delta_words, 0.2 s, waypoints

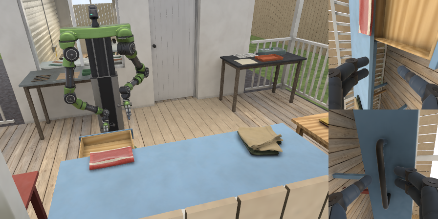R -554 1142 1771, 23 24 -94, 6 -97 -23, 38, tips 0 -28 145, 12 27 147, -12 27 147. L -335 950 1765, 21 53 -82, -13 85 51, 50, tips 0 34 146, 12 -33 147, -12 -33 147. Base. Camera 1857, -2 45 89, 100 4 0

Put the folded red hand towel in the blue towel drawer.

R left 3 up 2 away 9 tipaway 8 tipleft 2 close 1t500500500i500500500m500500500 L near 5 cw 1 close 1t500500500i500500500m500500500 B500500500
